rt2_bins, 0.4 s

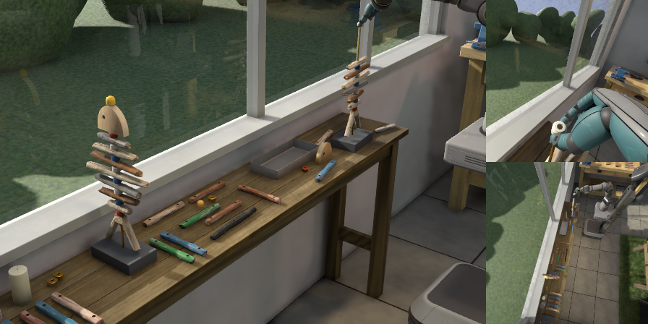R 528 154 438, 51 13 -85, 24 -97 0, 9, tips 13 22 104, 13 51 105, 6 38 52. Base. Camera -600 2101 957, 59 -69 -42, -76 -65 0

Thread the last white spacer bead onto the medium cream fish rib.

0 128 128 102 128 128 128 255 128 128 128 128 128 128 128 128 128 128 128 128
